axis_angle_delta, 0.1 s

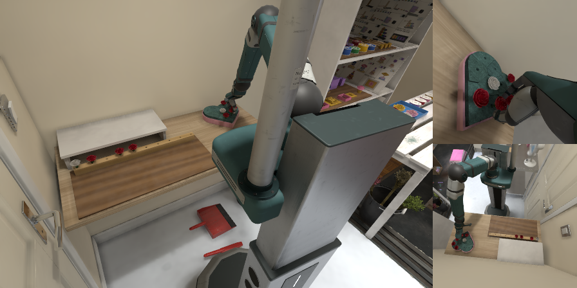R 668 -173 82, 0 -20 -98, 100 -2 0, 17, tips 15 25 124, 16 70 125, 7 44 69. Base. Camera -331 417 734, 70 -36 -61, -41 -91 6

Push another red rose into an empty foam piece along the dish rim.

position: 0.1 -0.1 -1.1; rotation: 0.53 -0.72 0.45 0.2; gripper: 1.4; thumb: 0.1 0.2 0.0; index: 0.0 -0.2 0.0; middle: 0.0 0.0 0.1
